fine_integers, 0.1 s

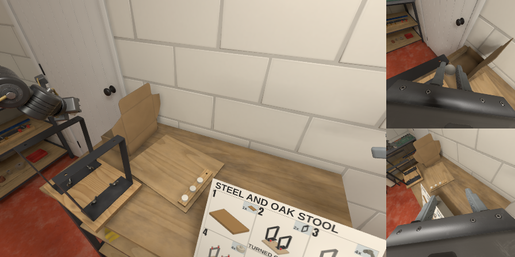R 482 -318 471, 58 58 -57, 71 -70 0, 70. L 644 570 358, 73 36 -58, 44 -90 0, 25. Base. Camera 135 16 724, 78 14 -60, 18 -98 0
48177,-31804,47106,-23161,-9662,-12095,6977,64375,56969,35843,-25568,-5926,-13196,2538,0,0,0

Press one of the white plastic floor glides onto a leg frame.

48211,-31805,47084,-23167,-9664,-12095,6977,64021,60120,33817,-25235,-6449,-13167,37,-7,0,4
